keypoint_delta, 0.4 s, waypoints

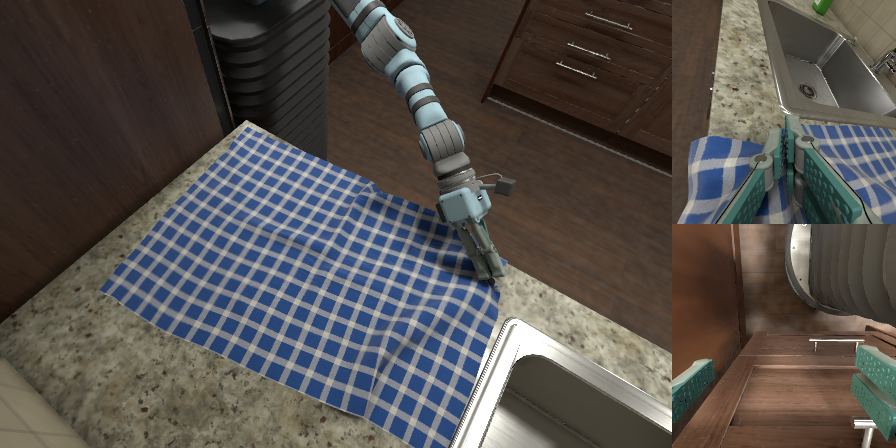R -544 790 1009, 0 100 0, 82 0 -57, 120. L 286 571 277, 39 51 -77, -65 -44 -62, 2. Camera 1527, 3 85 53, 100 -3 0

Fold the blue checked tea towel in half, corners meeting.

R499500501501501499501500499 L455411500520537538515525535
